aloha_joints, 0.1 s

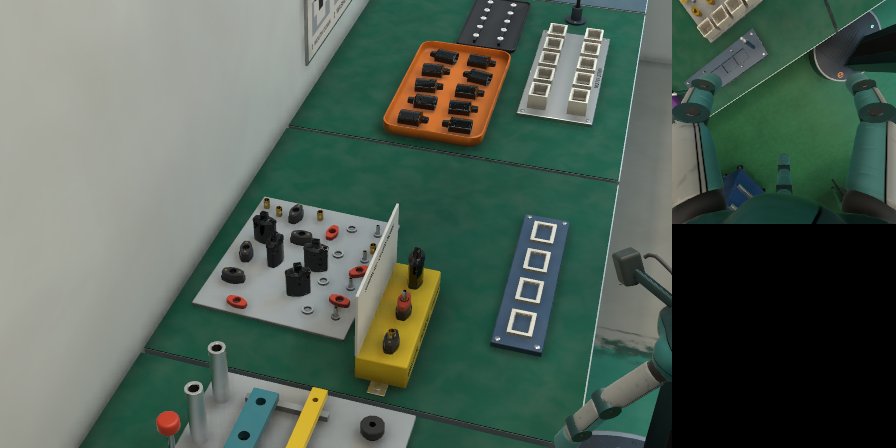R joints -70 48 83 -51 -112 -140, 347 423 334, 9 -18 -98, -99 4 -10, 148, tips 0 -84 153, 73 42 153, -73 42 153. Torso joints 779. Base. Camera 739 894 979, -19 -77 -62, -97 24 0
[-1.217, 0.837, 1.440, -0.897, -1.955, -2.437, 1.00, 0.000, -0.084, 0.153, 0.073, 0.042, 0.153, -0.073, 0.042, 0.153, 0.779, 0.000, 0.000, 0.000]

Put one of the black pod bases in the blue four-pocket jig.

[-1.209, 0.838, 1.432, -0.889, -1.948, -2.436, 1.00, 0.000, -0.084, 0.153, 0.073, 0.042, 0.153, -0.073, 0.042, 0.153, 0.779, 0.000, 0.000, -0.027]
